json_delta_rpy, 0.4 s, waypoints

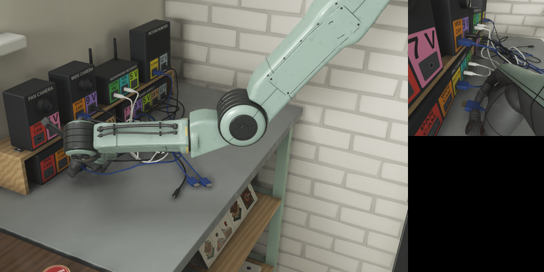R 723 136 22, 53 -5 -85, -8 -100 0, 6, tips 22 38 129, 24 72 132, 8 54 75, -14 52 67. Base. Camera -47 1004 707, 39 -80 -46, -90 -45 2

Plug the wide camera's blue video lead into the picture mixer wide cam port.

{"arm": {"position": {"x": 7.9, "y": -0.7, "z": -3.0}, "rotation": {"roll": 0.1, "pitch": -0.1, "yaw": 0.0}, "grip": 0.00, "thumb": {"thumb_x": 3.0, "thumb_y": 26.0, "thumb_z": -15.0}, "index": {"index_x": 6.0, "index_y": -26.0, "index_z": -18.0}, "middle": {"middle_x": 0.0, "middle_y": 0.4, "middle_z": -0.1}, "ring": {"ring_x": 0.0, "ring_y": 0.7, "ring_z": -0.3}}}
